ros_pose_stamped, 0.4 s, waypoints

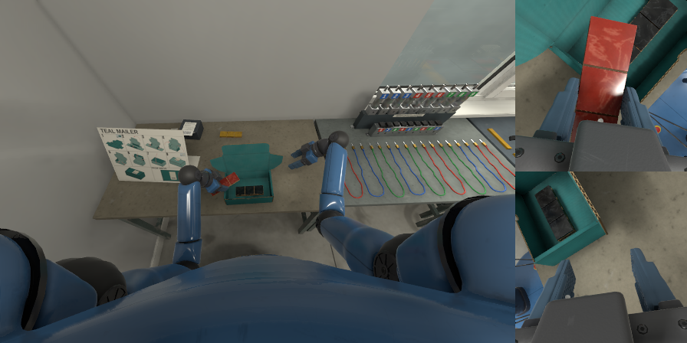R 564 -208 186, 16 63 -76, 93 -35 -10, 64. L 487 136 140, 30 -34 -89, -86 -51 -10, 49. Base. Camera 99 -4 858, 53 -4 -85, -7 -100 0
right_pose: {position: {x: 0.5639, y: -0.2077, z: 0.1865}, orientation: {x: -0.783, y: -0.518, z: -0.253, w: 0.232}}
right_gripper: {position: 0.0642}
left_pose: {position: {x: 0.4871, y: 0.1360, z: 0.1403}, orientation: {x: 0.840, y: -0.490, z: 0.222, w: 0.073}}
left_gripper: {position: 0.0490}
base: {forward: 0.0000, left: 0.0000, turn_left: 0.000}

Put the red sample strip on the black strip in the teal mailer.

right_pose: {position: {x: 0.5865, y: -0.1873, z: 0.2089}, orientation: {x: -0.652, y: -0.641, z: -0.284, w: 0.290}}
left_pose: {position: {x: 0.5017, y: 0.0321, z: 0.1211}, orientation: {x: 0.727, y: -0.657, z: 0.155, w: 0.125}}
left_gripper: {position: 0.0391}
base: {forward: -0.0001, left: 0.0000, turn_left: 0.000}
